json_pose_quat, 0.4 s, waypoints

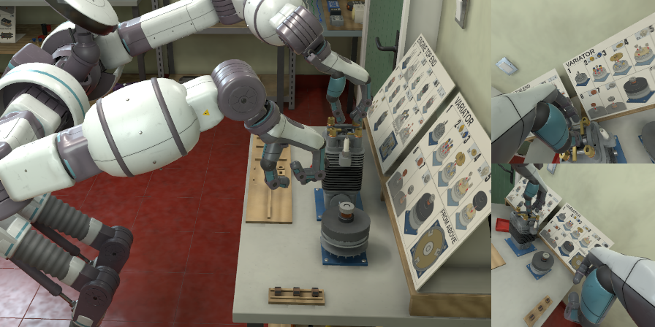R 719 -525 286, 0 0 -100, 94 34 0, 9, tips 24 37 133, 26 79 135, 9 54 93. L 856 -154 264, 4 1 -100, -96 -28 -4, 18, tips 22 -39 153, 34 -77 155, 9 -77 155. Base. Camera 686 -1513 896, -5 87 -49, 100 5 -1
{"right": {"position": [0.719, -0.525, 0.286], "rotation": [0.001, 0.576, 0.818, -0.002], "gripper": 0.009, "thumb": [0.024, 0.037, 0.133], "index": [0.026, 0.079, 0.135], "middle": [0.009, 0.054, 0.093]}, "left": {"position": [0.856, -0.154, 0.264], "rotation": [0.016, -0.801, 0.598, -0.015], "gripper": 0.018, "thumb": [0.022, -0.039, 0.153], "index": [0.034, -0.077, 0.155], "middle": [0.009, -0.077, 0.155]}, "base": [0.000, 0.000, 0.000]}

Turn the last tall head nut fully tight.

{"right": {"position": [0.719, -0.525, 0.287], "thumb": [0.024, 0.038, 0.133], "middle": [0.009, 0.054, 0.092]}, "left": {"position": [0.877, -0.178, 0.264], "rotation": [0.023, -0.915, 0.402, -0.010], "middle": [0.009, -0.076, 0.154]}}
